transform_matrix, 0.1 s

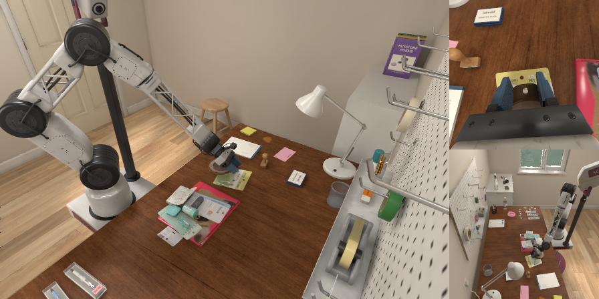R 446 434 85, 76 20 -62, 26 -97 1, 43. Camera 961 -424 901, -46 67 -58, 82 57 1
matrix: 0.598 0.261 0.758 0.446 0.167 -0.965 0.200 0.434 0.784 0.007 -0.621 0.085; gripper: 0.043

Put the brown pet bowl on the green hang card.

matrix: 0.600 0.278 0.751 0.406 0.173 -0.961 0.218 0.432 0.782 -0.001 -0.624 0.072; gripper: 0.037
